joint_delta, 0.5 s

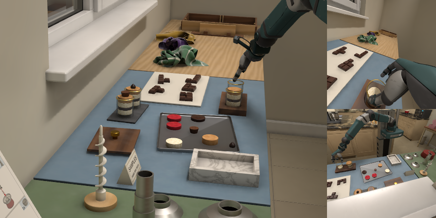R joints 78 68 60 8 37, 248 -756 887, 40 -13 -91, -30 -95 0, 40, tips 15 9 125, 15 84 125, 6 43 74. Torso joints 681. Camera 643 1232 1439, -6 -94 -33, -100 5 4

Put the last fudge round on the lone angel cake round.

R452424576554294501t500500500i500500500m500500500
